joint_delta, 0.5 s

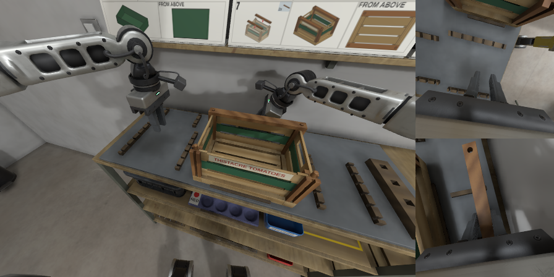R joints 85 37 -90 75 -90 60 -41, 605 -160 74, 33 31 -89, 93 -25 26, 27. L joints 101 44 -93 101 -82 93 -45, 446 183 153, 0 0 -100, -98 21 0, 22. Torso joints 408. Base. Camera 122 6 425, 71 6 -70, 8 -100 0

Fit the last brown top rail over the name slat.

R605578501704447551636473 L499500499501499499500500 T501 B500500500
